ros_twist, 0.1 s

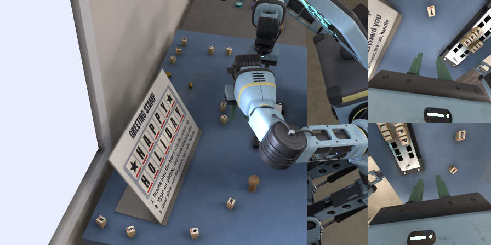R 387 -128 134, 0 1 -100, 99 -13 0, 32. L 458 96 130, 0 0 -100, -96 -27 0, 35. Base. Camera 563 1089 1033, 6 -72 -69, -99 -10 2

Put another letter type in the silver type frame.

right_twist: {linear: {x: 0.088, y: -0.250, z: -0.012}, angular: {x: 0.00, y: 0.00, z: 0.00}}
right_gripper: {position: 0.032}
left_twist: {linear: {x: 0.079, y: -0.260, z: 0.012}, angular: {x: 0.01, y: 0.02, z: 1.78}}
left_gripper: {position: 0.035}
cmd_vel: {linear: {x: 0.000, y: 0.000}, angular: {z: 0.00}}
